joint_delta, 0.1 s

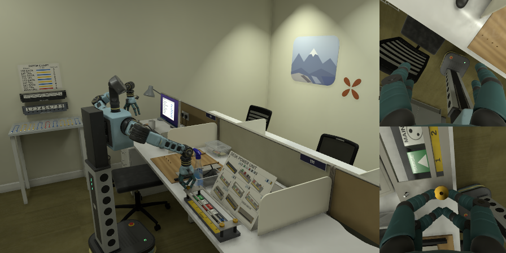R joints 59 118 -89 115 92 -60 -165, 245 -536 847, 0 -1 -100, -95 31 0, 18, tips 19 -19 131, 19 15 129, -19 6 127, -19 -7 127. L joints 151 83 -114 126 -62 115 -22, 309 323 1126, 0 1 -100, 34 -94 0, 112, tips 19 66 131, 19 -66 131, -19 -66 131, -19 66 131. Torso joints 675. Base. Camera -633 -1800 1672, 56 78 -28, 81 -59 -2

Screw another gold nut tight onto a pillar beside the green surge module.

R500497496495504503497485t500513496i500483493m500493497r500507497 L500497500499501500501500 B500500500
